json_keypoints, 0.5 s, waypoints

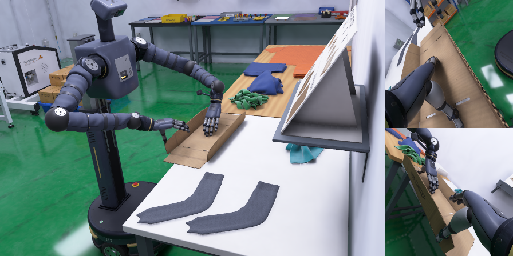R 450 -157 868, 37 30 -88, 68 56 48, 96, tips 15 -12 123, 21 104 125, 4 106 125, -13 107 121, -28 104 103. L 532 99 794, 5 4 -100, 3 100 4, 96, tips 16 37 105, 14 -137 97, 1 -149 102, -16 -139 104, -39 -123 85. Base. Camera 1114 -1431 1575, -37 82 -42, 92 38 -8
{"right": {"points": [406.2, -193.7, 974.0, 410.9, -190.0, 840.9, 489.3, -124.6, 896.0], "thumb": [14.8, -12.2, 122.9], "index": [21.0, 104.5, 124.6], "middle": [4.2, 106.4, 125.5], "ring": [-12.7, 106.8, 121.3], "little": [-27.9, 103.7, 102.6]}, "left": {"points": [525.6, 94.2, 914.0, 533.7, 157.1, 796.7, 529.9, 41.2, 791.8], "thumb": [15.6, 36.7, 105.2], "index": [14.0, -136.8, 96.6], "middle": [0.9, -148.9, 102.2], "ring": [-16.5, -138.8, 103.8], "little": [-38.8, -123.4, 84.8]}, "base": [0.0, 0.0, 0.000]}

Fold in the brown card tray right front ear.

{"right": {"points": [446.7, -193.8, 973.4, 451.4, -190.0, 840.4, 529.5, -125.0, 895.1], "thumb": [15.7, -11.7, 123.4], "index": [20.9, 106.2, 124.7], "middle": [4.3, 106.0, 125.3], "ring": [-12.7, 107.0, 121.2], "little": [-28.1, 105.3, 102.1]}, "left": {"points": [521.9, 87.9, 896.2, 528.6, 160.6, 784.7, 521.8, 45.7, 769.8], "thumb": [16.5, 36.6, 105.8], "index": [14.2, -136.7, 97.2], "middle": [5.7, -140.8, 110.7], "ring": [-10.6, -125.7, 113.8]}, "base": [-0.1, 0.0, 0.001]}
